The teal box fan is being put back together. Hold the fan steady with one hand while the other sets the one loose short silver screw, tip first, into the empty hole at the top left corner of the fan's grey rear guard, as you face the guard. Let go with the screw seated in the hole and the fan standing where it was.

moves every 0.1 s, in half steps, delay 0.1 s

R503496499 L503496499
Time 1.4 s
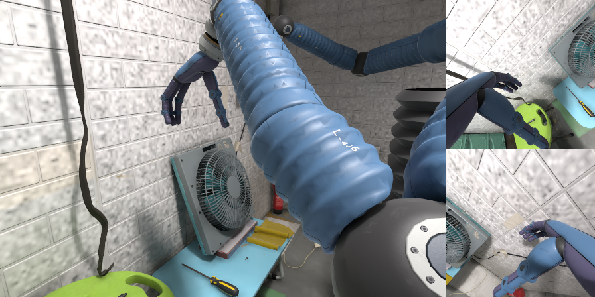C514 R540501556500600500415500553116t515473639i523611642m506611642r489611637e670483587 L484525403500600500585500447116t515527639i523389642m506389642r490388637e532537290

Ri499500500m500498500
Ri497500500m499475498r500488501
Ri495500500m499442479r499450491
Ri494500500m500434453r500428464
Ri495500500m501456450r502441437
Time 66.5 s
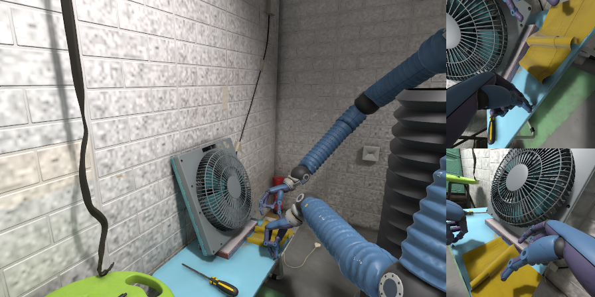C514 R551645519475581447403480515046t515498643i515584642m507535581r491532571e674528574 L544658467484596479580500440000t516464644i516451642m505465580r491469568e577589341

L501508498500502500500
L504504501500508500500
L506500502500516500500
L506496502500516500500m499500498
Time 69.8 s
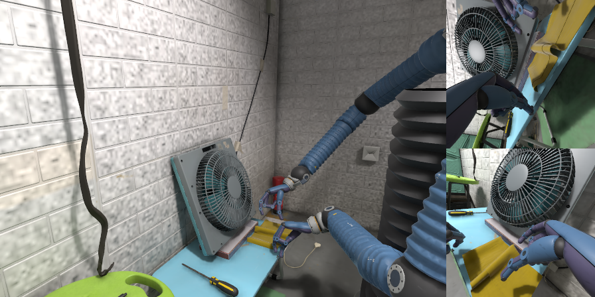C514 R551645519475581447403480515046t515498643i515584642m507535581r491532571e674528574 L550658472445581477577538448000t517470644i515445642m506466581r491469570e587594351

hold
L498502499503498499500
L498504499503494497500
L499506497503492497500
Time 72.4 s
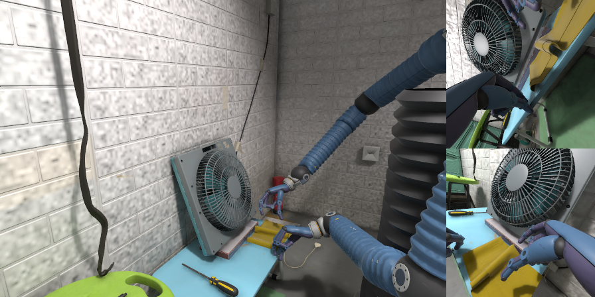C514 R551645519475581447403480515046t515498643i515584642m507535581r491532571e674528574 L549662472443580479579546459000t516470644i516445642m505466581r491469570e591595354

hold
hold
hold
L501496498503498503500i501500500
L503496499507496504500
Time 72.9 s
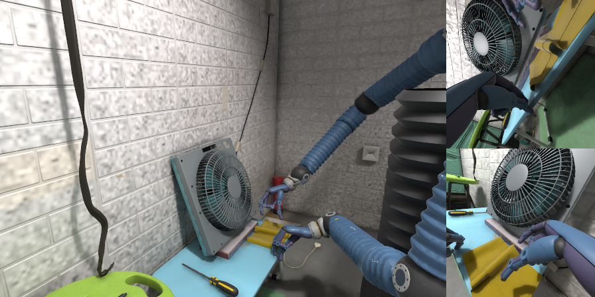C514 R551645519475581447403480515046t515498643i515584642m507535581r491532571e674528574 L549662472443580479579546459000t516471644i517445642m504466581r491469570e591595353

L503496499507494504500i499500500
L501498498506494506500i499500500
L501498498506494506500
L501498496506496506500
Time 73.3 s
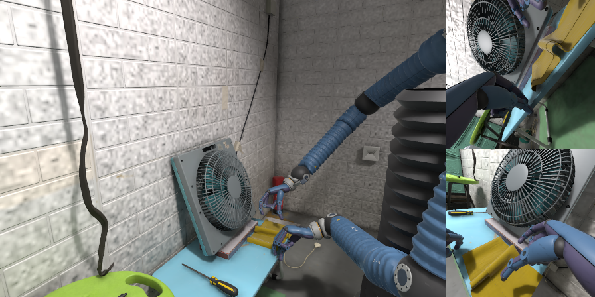C514 R551645519475581447403480515046t515498643i515584642m507535581r491532571e674528574 L549662472441579481579550465000t516471644i517445642m504466581r491469570e593595354

hold
hold
L500496500m499500500
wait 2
L500496500502498501500
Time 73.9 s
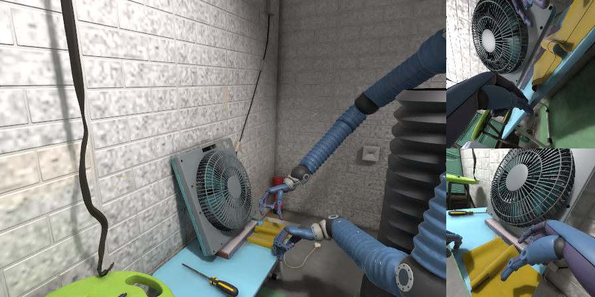C514 R551645519475581447403480515046t515498643i515584642m507535581r491532571e674528574 L550662471440578482578553467000t516471644i517445642m503466581r491469570e594595354

hold
L500496500501500503500i501500500
L500496500501500503500m499499500
hold
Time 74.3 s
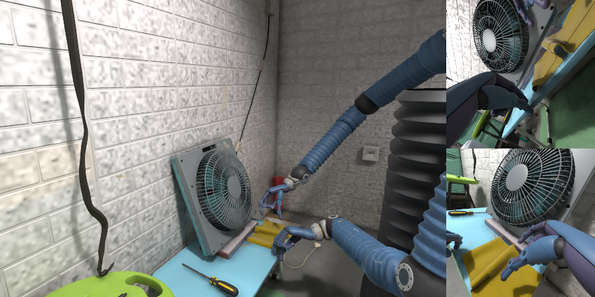C514 R551645519475581447403480515046t515498643i515584642m507535581r491532571e674528574 L550662471439577482578554468001t516471644i518445642m503466581r491469570e594595355

hold
L501496498503498499500
hold
L500496500503496499500
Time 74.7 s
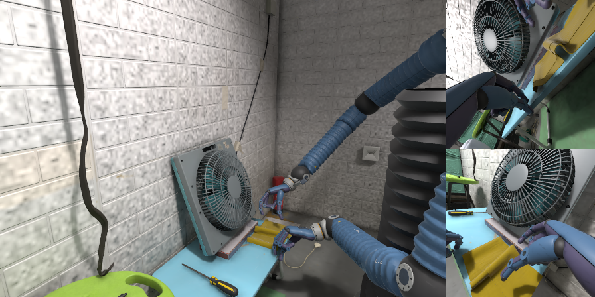C514 R551645519475581447403480515046t515498643i515584642m507535581r491532571e674528574 L550661471439577483578555470001t515471644i519445642m503466581r491469570e594595355

L500496500503496497500
L500496500503496497500e498498508
hold
L500496500500498500500
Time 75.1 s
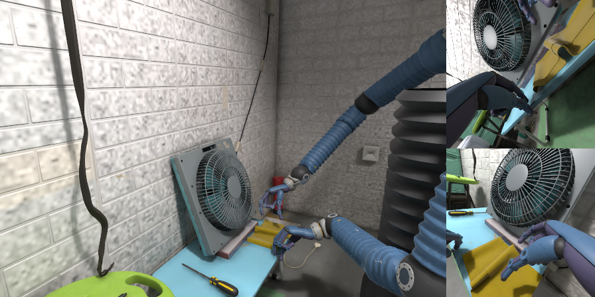C514 R551644519475581447403480515046t515498643i515584642m507535581r491532571e674528574 L550661472441579482580554473001t515471644i519445642m503466581r491469570e594595355

Lm499500500
hold
hold
L503490497e492498499
L506486496e482496498
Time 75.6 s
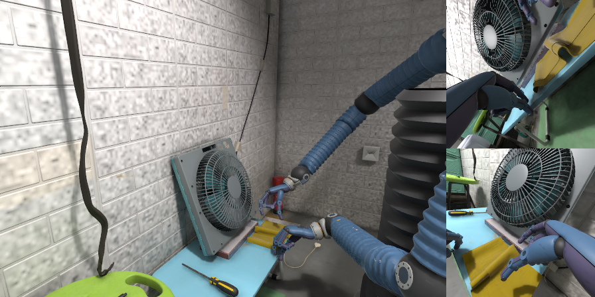C514 R551645519475581447403480515046t515498643i515584642m507535581r491532571e674528574 L550661471441579482580554473001t515471644i519445642m502466581r491469570e594595356

L506484494i501500500e478496497
L508484494m499500501e480496498
L508484494e489496496
L506484496e495498496
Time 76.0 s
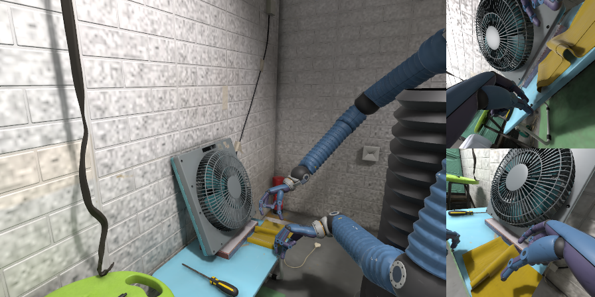C514 R551645519475581447403480515046t515498643i515584642m507535581r491532571e674528574 L551659470441579482580554473001t515471644i520445642m502466581r491469570e590594355

hold
hold
L500496500
hold
Lm498500500r500500499
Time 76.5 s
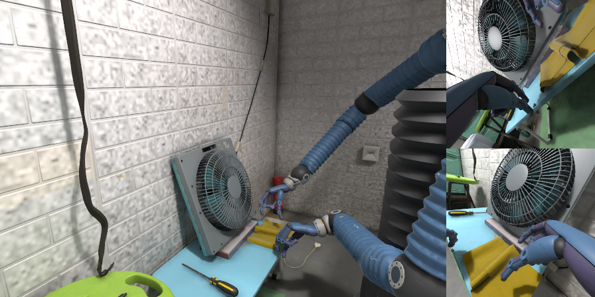C514 R551645519475581447403480515046t515498643i515584642m507535581r491532571e674528574 L552657470441579482580554473001t515471644i520445642m501466581r491468570e590594354

Li499500500m497500499
Li498500500
Lm498500499r500500499
Li497500500
Lm499500499r500500499
Lm499500499
Lm499500499r500500499
hold
Li498501500m500500499
Lm500500499r500500499
Lm500500499
Li498502499m500500499
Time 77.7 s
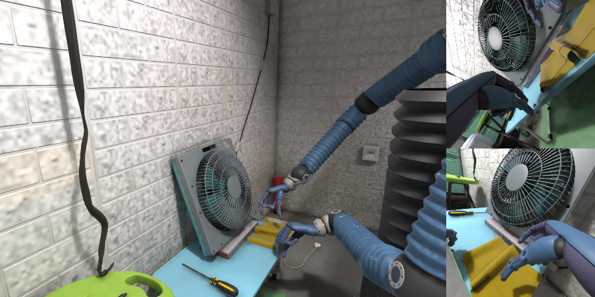C514 R551645519475581447403480515046t515498643i515584642m507535581r491532571e674528574 L552657470441579482580554473001t515472644i517443643m501468577r490468567e590594354

Li500499500m500500501r500500501
Lm500500501
Lm500500501
Lm500500501r500500501
Li501500500
Lm500500501
Lr500500501
hold
Lm500500501
Lr500500501
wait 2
L503490499m500500501r500500501
L504482501
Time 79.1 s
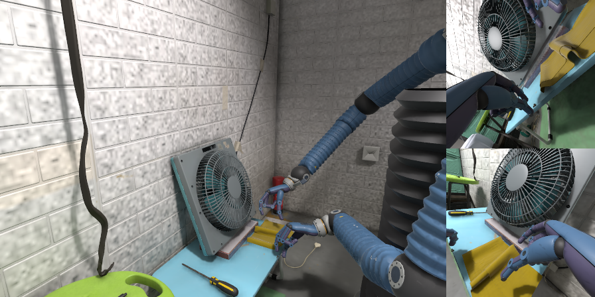C514 R551645519475581447403480515046t515498643i515584642m507535581r491532571e674528574 L552657470441579482580554473002t515472644i519441643m501468579r490468569e590594354

L506480502
L506484502r500500501
L502490501
L500494500m500500501
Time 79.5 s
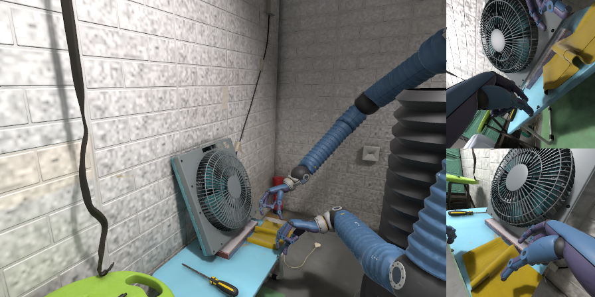C514 R551645519475581447403480515046t515498643i515584642m507535581r491532571e674528574 L553654471441579482580554473002t515472644i519441643m501468579r490468570e590594354

Lr500500501
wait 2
Lt499507501i501493501m501500506r500500502
Lt499522502i502476503m503494526r500501515
Lt499541498i503460501m507463553r500487543
Lt501543495i503460498m505435553r500451561
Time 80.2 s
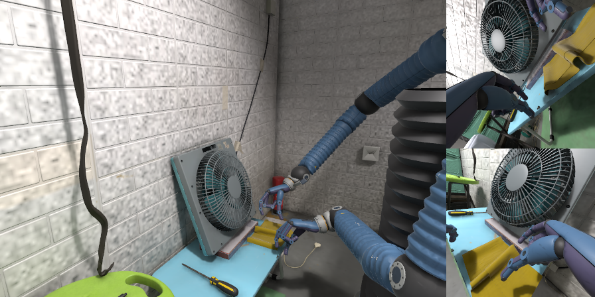C514 R551645519475581447403480515046t515498643i515584642m507535581r491532571e674528574 L553654471441579482580554473015t515480646i520431645m502469590r490469576e590594354

Lt502527495i502474496m503437532r500425546
Lt501517494m500459507r500446519
Lt500509497m498480499
Lr500487498
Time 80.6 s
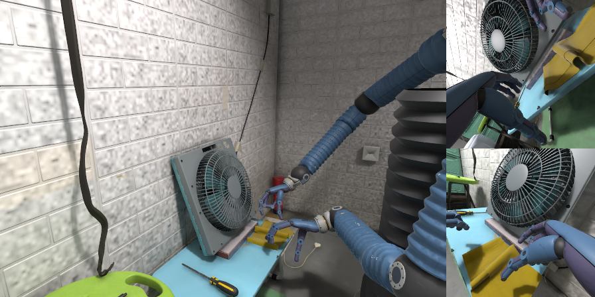C514 R551645519475581447403480515046t515498643i515584642m507535581r491532571e674528574 L553654471441579482580554473113t516522640i523390643m508398643r490401639e590594354

hold
hold
Lt502501500i501502501
Lt502500500
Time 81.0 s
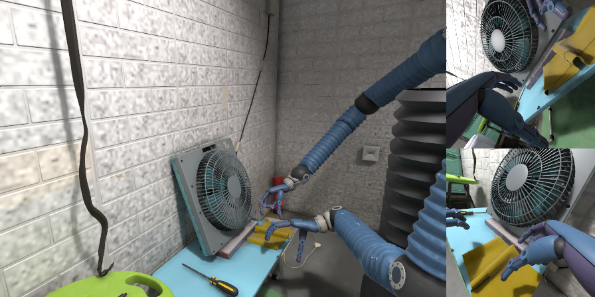C514 R551645519475581447403480515046t515498643i515584642m507535581r491532571e674528574 L553654471441579482580554473116t515527639i523389642m506389642r490389637e590594354

hold
Lt502500500i501502500
Lt502500500i501502500
Li501502500
Lt502500500i501502500
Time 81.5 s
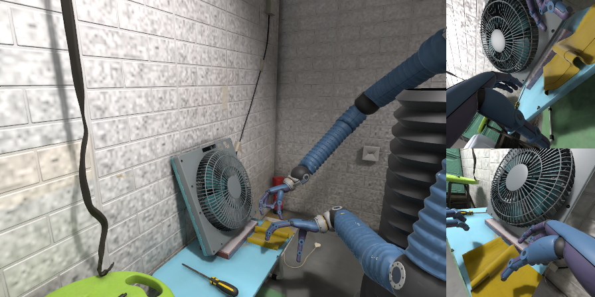C514 R551645519475581447403480515046t515498643i515584642m507535581r491532571e674528574 L553654471441579482580554473116t519528639i525393643m506389642r490388637e590594354

hold
Lt502500500i501502500
Lt502500500i501502500
Li501502500
Lt502500500i501502500
Lt501499500i501504500
Lt501499500
Li501504500
Li501504500
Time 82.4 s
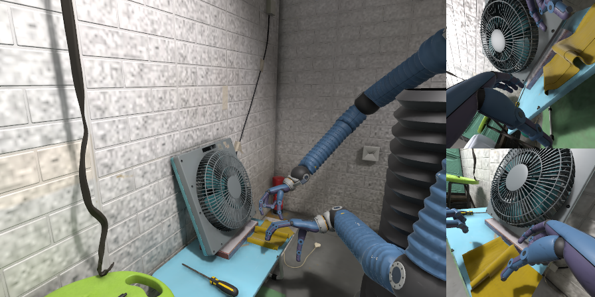C514 R551645519475581447403480515046t515498643i515584642m507535581r491532571e674528574 L553654471441579482580554473116t523527638i527400643m506389642r490388637e590594354

Lt500499500i500504500
Li500504500
Li499504500
Lt503499500i498503500
Lt501499500i498503500
Lt500498500i500504500
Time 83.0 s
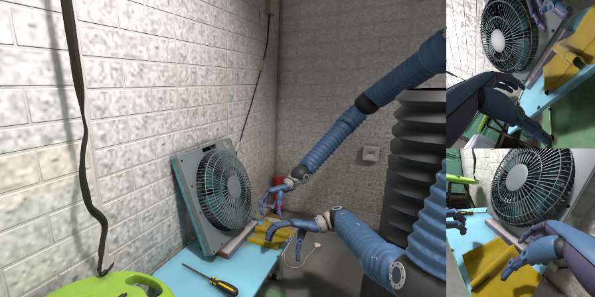C514 R551645519475581447403480515046t515498643i515584642m507535581r491532571e674528574 L553654471441579482580554473112t525526638i526407643m506389642r490388637e590594354

Li501504500
Lt499498500i500504500
Lt500497501i500504500
Li499504500
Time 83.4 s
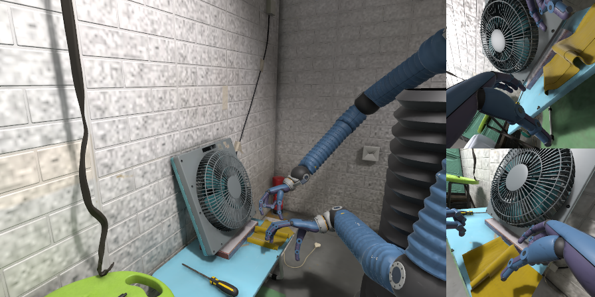C514 R551645519475581447403480515046t515498643i515584642m507535581r491532571e674528574 L553654471441579482580554473108t524524638i527412643m506389642r490388637e590594354

Lt500497501i500503500
Lt500499500i500503500
Lt500499500i500503500
Lt500499500
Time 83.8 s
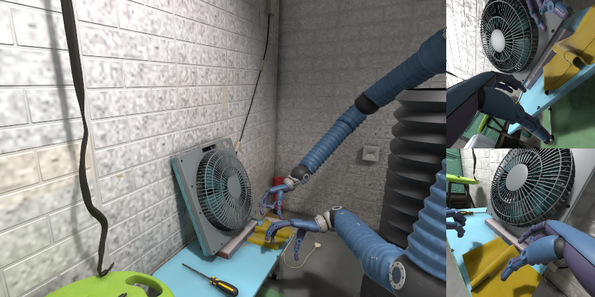C514 R551645519475581447403480515046t515498643i515584642m507535581r491532571e674528574 L553654471441579482580554473103t524521640i526417643m506389642r490388637e590594354

Lt500499500i499502500
Lt500499500i499502500
Li499502500
Li500502500
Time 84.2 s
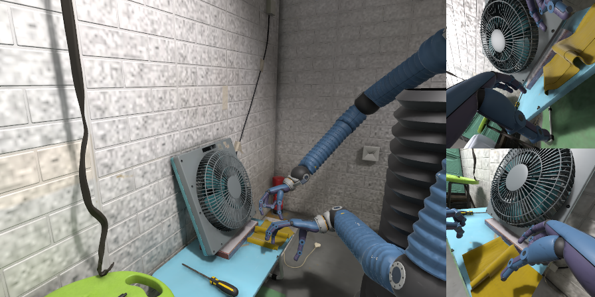C514 R551645519475581447403480515046t515498643i515584642m507535581r491532571e674528574 L553654471441579482580554473099t524518641i525420643m506389642r490388637e590594354

Li500502500
Lt500499501i500502500
Li500502500
Li500502500
Li500502500
Li500502500
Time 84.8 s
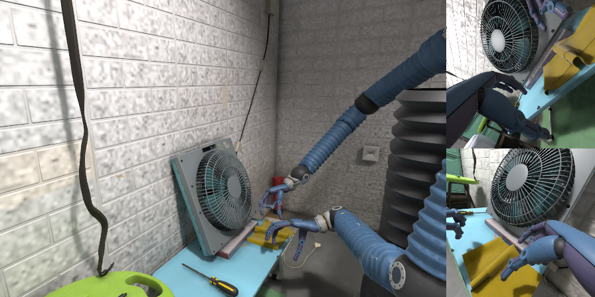C514 R551645519475581447403480515046t515498643i515584642m507535581r491532571e674528574 L553654471441579482580554473096t524517642i525424643m506389642r490388637e590594354

Li500502500
Li499502500
Li499502500
Li500502500
Li500502500
Li500502500
Li500502500
Li500502500
Li499502500
Li499502500
Li500502500
Lt500499501i500503500
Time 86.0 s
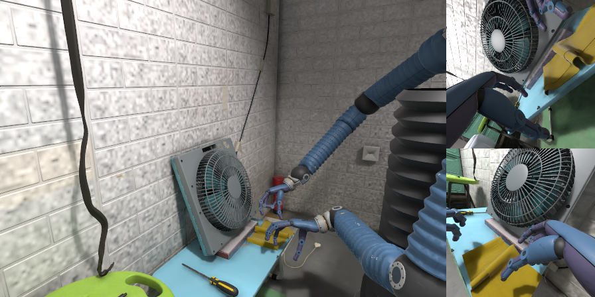C514 R551645519475581447403480515046t515498643i515584642m507535581r491532571e674528574 L553654471441579482580554473092t524517642i524431643m506389642r490388637e590594354

hold
Li499503499
Li499503499
Lt500499500
Li500502500
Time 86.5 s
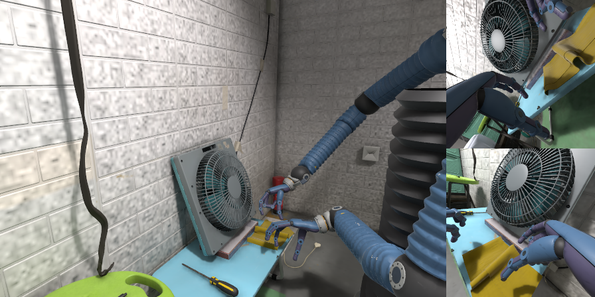C514 R551645519475581447403480515046t515498643i515584642m507535581r491532571e674528574 L553654471441579482580554473090t525516643i523434642m506389642r490388637e590594354

hold
Lt500499500i500502500
Li500502500
hold
Lt500499500
Lt500495501
hold
Lt500495501
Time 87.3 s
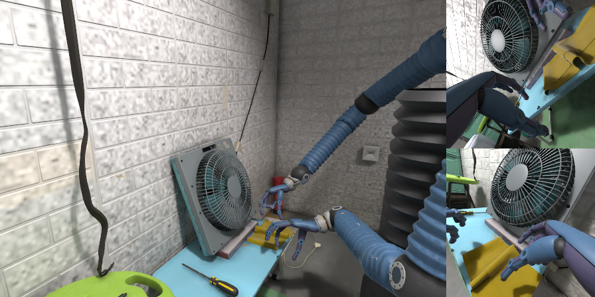C514 R551645519475581447403480515046t515498643i515584642m507535581r491532571e674528574 L553654471441579482580554473083t525512643i523438642m506389642r490388637e590594354

Lt501495502
Lt501495502
Lt501495501
Lt500495500
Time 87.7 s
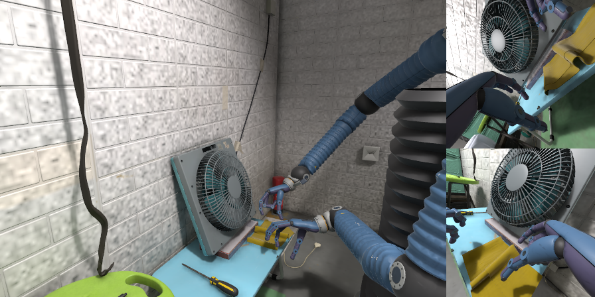C514 R551645519475581447403480515046t515498643i515584642m507535581r491532571e674528574 L553654471441579482580554473077t526506646i523438642m506389642r490388637e590594354

Lt502495500i500503500
Lt499494500
Lt499487500i500503500
Lt499486499
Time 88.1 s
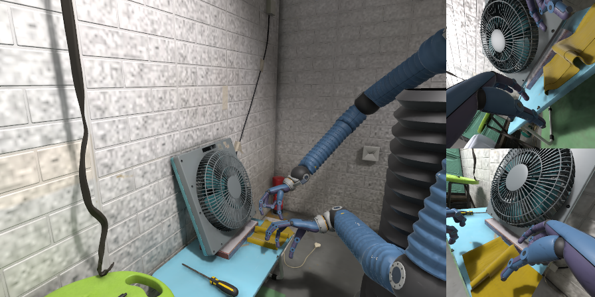C514 R551645519475581447403480515046t515498643i515584642m507535581r491532571e674528574 L553654471441579482580554473069t526499646i523441642m506389642r490388637e590594354

Lt500485499
Lt501485499
hold
hold
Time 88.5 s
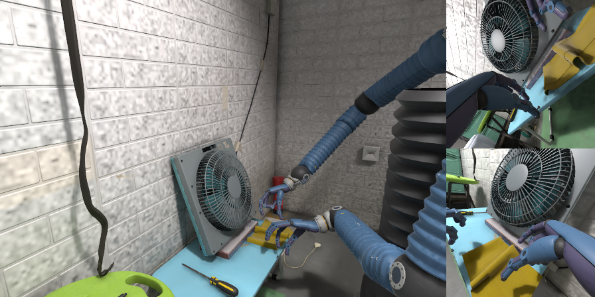C514 R551645519475581447403480515046t515498643i515584642m507535581r491532571e674528574 L553654471441579482580554473049t526480645i523442642m506389642r490388637e590594354

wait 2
Lt496493500i500503500m500490500r499490499
Lm499482496r497482494
Lm499482495r495483494
Lm499482494r496483492
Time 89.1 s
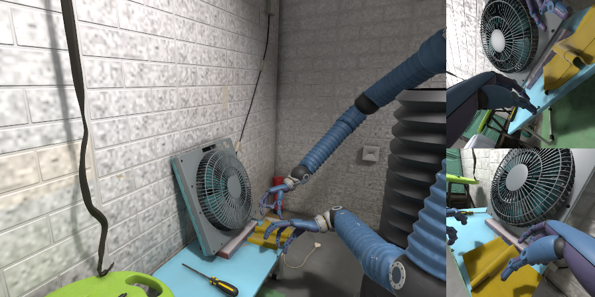C514 R551645519475581447403480515046t515498643i515584642m507535581r491532571e674528574 L553654471441579482580554473045t523471645i523444642m506379641r488378635e590594354

Lm499486495r497486493
Lm499489496r499489494
Lm500492497r499492496
Lm500493498r500494497
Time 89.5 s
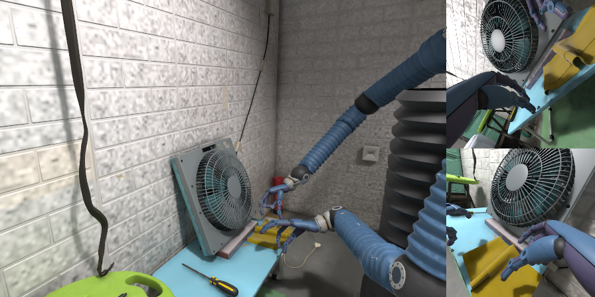C514 R551645519475581447403480515046t515498643i515584642m507535581r491532571e674528574 L553654471441579482580554473053t522470645i523445642m504358634r484358626e590594354

Lt500501498m500494499r500495498
Lt501495501m500494499r500495498
Lt501495502m500494498r499495497
Lt501495501m500493497r499495497
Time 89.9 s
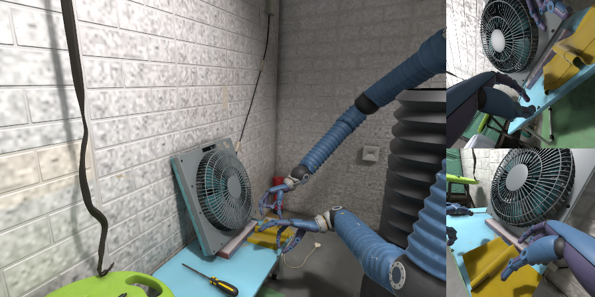C514 R551645519475581447403480515046t515498643i515584642m507535581r491532571e674528574 L553654471441579482580554473056t522469645i523445642m504350632r484351623e590594354

Lt500495499m500493496r499495496
Lt500495499m500494496r500495497
Lt500496499m500494496r500495496
Lt501495499m500495497
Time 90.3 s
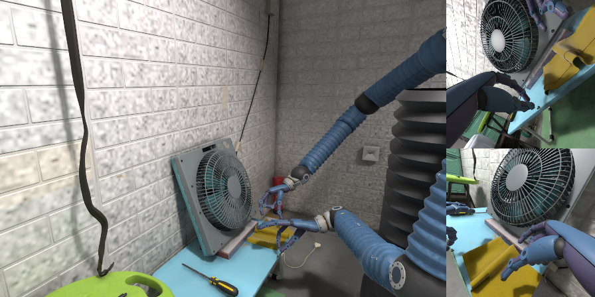C514 R551645519475581447403480515046t515498643i515584642m507535581r491532571e674528574 L553654471441579482580554473052t523460646i523445642m504340627r482343618e590594354

Lt501495499m500495497
Lt501495499m500495497
Lm500496497
hold
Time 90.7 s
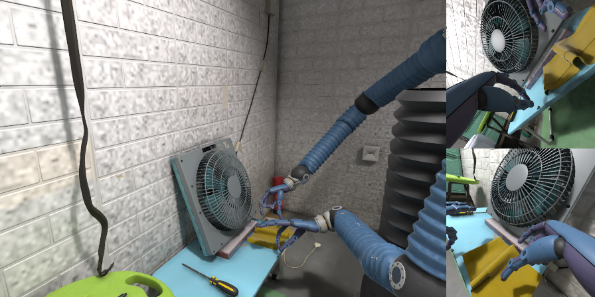C514 R551645519475581447403480515046t515498643i515584642m507535581r491532571e674528574 L553654471441579482580554473053t524456646i523444643m504332622r482340615e590594354

Lt500498500
hold
Lt501486496
Lt500494498
Lt499515501
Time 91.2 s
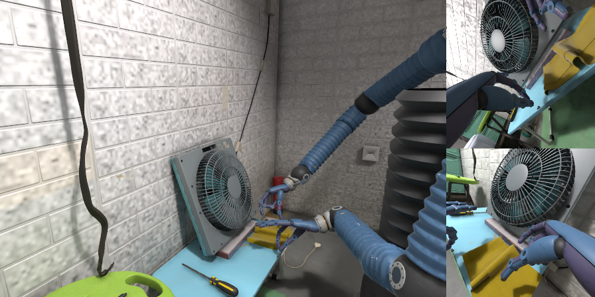C514 R551645519475581447403480515046t515498643i515584642m507535581r491532571e674528574 L553654471441579482580554473052t524454646i524443643m504331621r482340615e590594354

Lt500517502
Lt501508502
Lt501496500
Lt500497500
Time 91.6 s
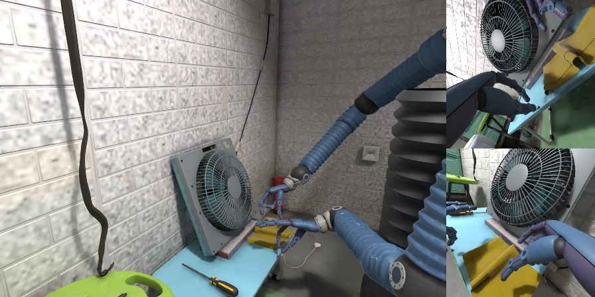C514 R551645519475581447403480515046t515498643i515584642m507535581r491532571e674528574 L553654471441579482580554473065t524467647i523445642m504331621r482340615e590594354

Lt499511499
hold
Lt500507500
Lt501495500
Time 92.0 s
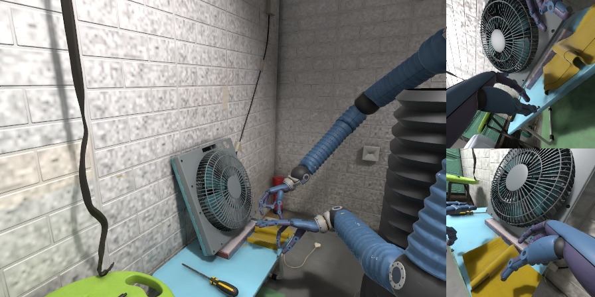C514 R551645519475581447403480515046t515498643i515584642m507535581r491532571e674528574 L553654471441579482580554473069t524472647i523445642m504331621r482340615e590594354

Lt500495501
Lt500495500
Lt500498500
Lt500503500
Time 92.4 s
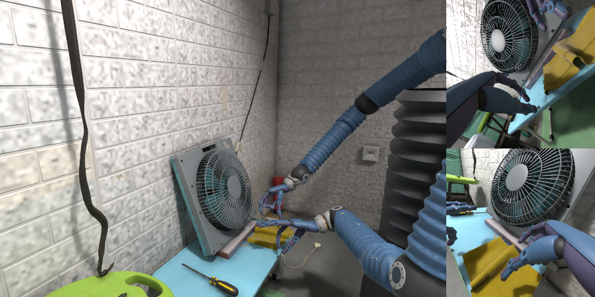C514 R551645519475581447403480515046t515498643i515584642m507535581r491532571e674528574 L553654471441579482580554473066t524469648i523445642m504331621r482340615e590594354

Lt500503500
Lt500501500
Lt500497500
Lt500496500
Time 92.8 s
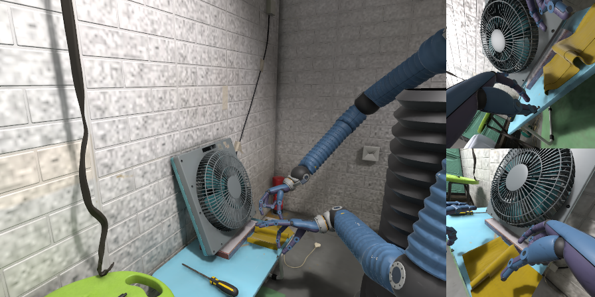C514 R551645519475581447403480515046t515498643i515584642m507535581r491532571e674528574 L553654471441579482580554473067t524470648i523445642m504331621r482340615e590594354

Lt500499500
Lt500503500
Lt500504500
Lt500501500
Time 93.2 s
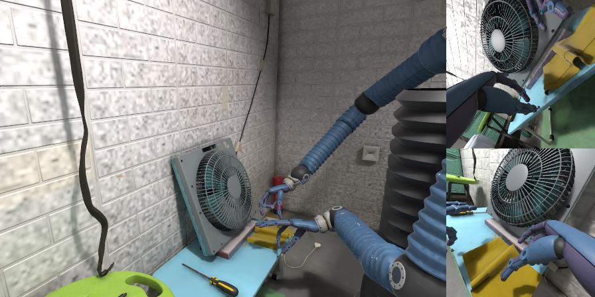C514 R551645519475581447403480515046t515498643i515584642m507535581r491532571e674528574 L553654471441579482580554473067t524470648i523445642m504331621r482340615e590594354

Lt500518500i500495500
Lt499498500
Lt497495500
Lt497495500i500499500
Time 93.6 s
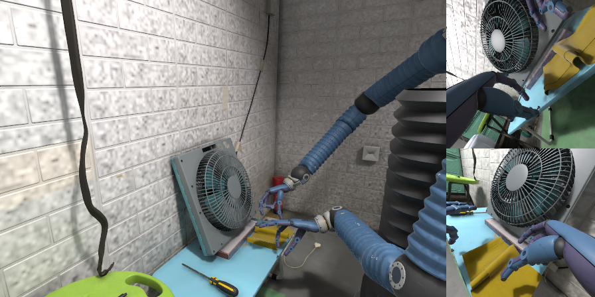C514 R551645519475581447403480515046t515498643i515584642m507535581r491532571e674528574 L553654471441579482580554473075t523476648i523440642m504331621r482340615e590594354

Lt499495499
Lt501494499
Lt501492499
Lt501494499
Lt500495499
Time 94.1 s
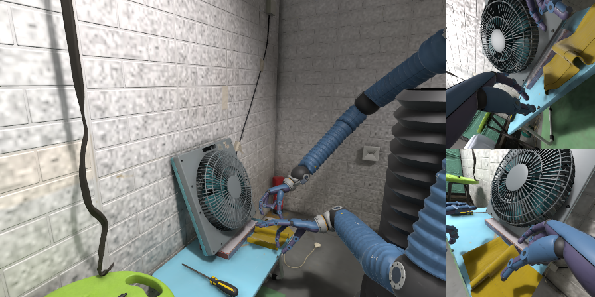C514 R551645519475581447403480515046t515498643i515584642m507535581r491532571e674528574 L553654471441579482580554473065t522466647i523440642m504331621r482340615e590594354

Lt500495499
Lt500495500
Lt501495500
Lt501495499
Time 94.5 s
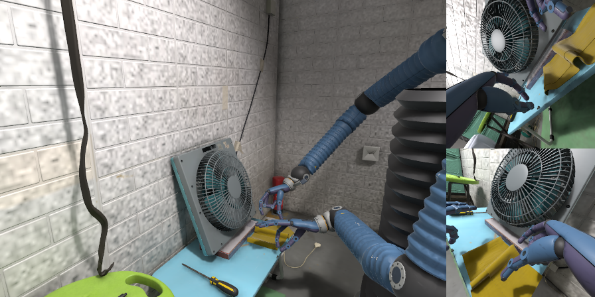C514 R551645519475581447403480515046t515498643i515584642m507535581r491532571e674528574 L553654471441579482580554473059t522459646i523440642m504331621r482340615e590594354

Lt500499500m500499499
Lt500499500
hold
Lt500499500
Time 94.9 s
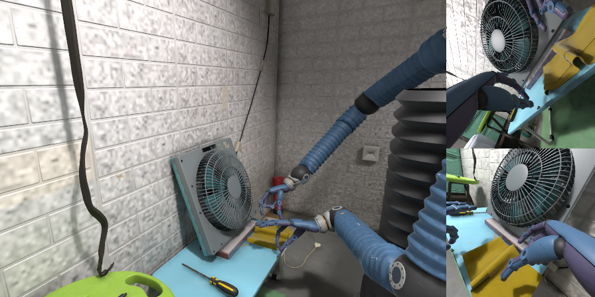C514 R551645519475581447403480515046t515498643i515584642m507535581r491532571e674528574 L553654471441579482580554473056t523456646i523440642m504330620r482340615e590594354

hold
hold
Li500501500
hold
hold
Li500501500
hold
hold
Li500501500
hold
hold
hold
Li500501500
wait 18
Li500499500
hold
hold
Li500499500
hold
hold
Li500499500
hold
